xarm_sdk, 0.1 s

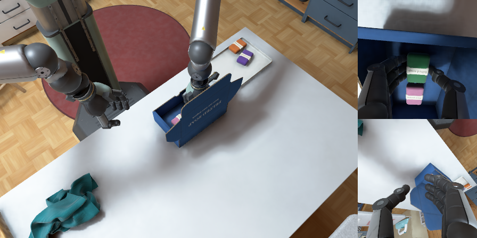R 518 -121 1050, 14 31 -94, -68 72 13, 32, tips 0 -25 145, 23 24 146, 0 24 146, -23 24 147. L 569 166 842, 1 0 -100, 100 0 1, 45, tips 0 32 145, 23 -30 147, 0 -30 147, -23 -30 147. Base. Camera 1003 -242 1841, -39 28 -88, 64 77 -4
right.set_servo_cartesian([518.3, -121.0, 1050.4, 171.9, 18.1, -139.3])
right.set_gripper_position(214)
right.move_thumb(0.0, -25.4, 144.9)
right.move_index(23.0, 23.7, 146.4)
right.move_middle(0.0, 24.1, 146.3)
right.move_ring(-23.0, 24.0, 147.0)
left.set_servo_cartesian([569.4, 165.6, 841.6, 179.6, 0.1, 89.7])
left.set_gripper_position(301)
left.move_thumb(0.0, 32.2, 145.3)
left.move_index(23.0, -30.1, 146.6)
left.move_middle(0.0, -30.2, 146.7)
left.move_ring(-23.0, -30.3, 146.7)
base.move(0.0, 0.0, 0.0)

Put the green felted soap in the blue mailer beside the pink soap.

right.set_servo_cartesian([518.5, -120.9, 1050.3, 171.9, 18.0, -139.3])
right.set_gripper_position(218)
right.move_thumb(0.0, -25.3, 145.0)
right.move_index(23.0, 23.1, 146.3)
right.move_middle(0.0, 24.7, 147.1)
right.move_ring(-23.0, 24.1, 146.9)
left.set_servo_cartesian([569.3, 165.9, 841.9, 179.6, 0.1, 89.7])
left.set_gripper_position(326)
left.move_thumb(0.0, 34.2, 145.3)
left.move_index(23.0, -32.1, 146.6)
left.move_middle(0.0, -32.2, 146.7)
left.move_ring(-23.0, -32.3, 146.7)
base.move(-0.1, 0.1, 0.0)
